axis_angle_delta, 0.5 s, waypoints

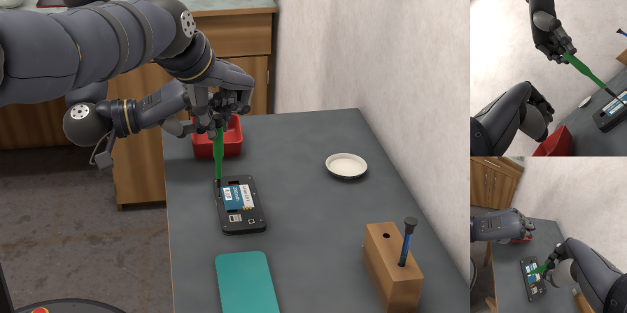R 427 -96 1021, 3 0 -100, 56 83 1, 1, tips 15 37 124, 16 61 125, 7 45 63, -10 43 56, -22 42 51. L 418 21 961, 83 26 -49, -51 2 -86, 0, tips 21 -44 81, 17 -48 124, 6 -44 74, -10 -40 66, -23 -38 60. Base. Camera 509 -868 1489, -6 83 -56, 100 7 -1

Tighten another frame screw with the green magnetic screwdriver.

right position: 0.0 0.0 -0.1; rotation: -0.07 0.02 -1.00 1.3; gripper: 0.0; thumb: 0.3 1.9 -0.7; index: 0.3 -1.7 -0.6; middle: 0.0 0.0 0.0; ring: 0.0 -0.1 0.0; little: 0.1 -0.1 0.1
left position: 0.1 0.0 0.0; thumb: 0.0 0.0 0.0; index: 0.0 0.0 0.1; middle: 0.0 0.0 0.1; ring: 0.0 0.0 0.0; little: 0.0 0.0 0.0
base: 0.0 0.0 0.0
